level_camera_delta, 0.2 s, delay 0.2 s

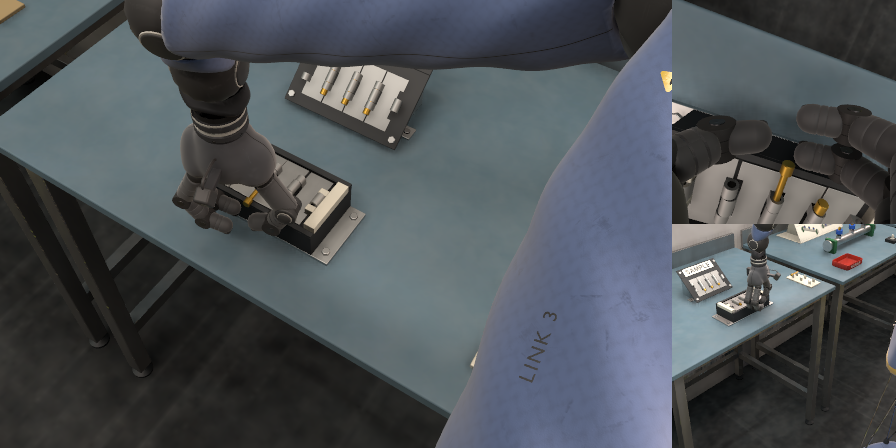R -111 728 534, 4 100 -1, -96 4 29, 16, tips 0 -20 158, 15 18 160, -15 19 160. Camera 776, 1 81 59, 100 -1 0

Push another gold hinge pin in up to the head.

R505496499502529503499t500500500i500500500m500500500
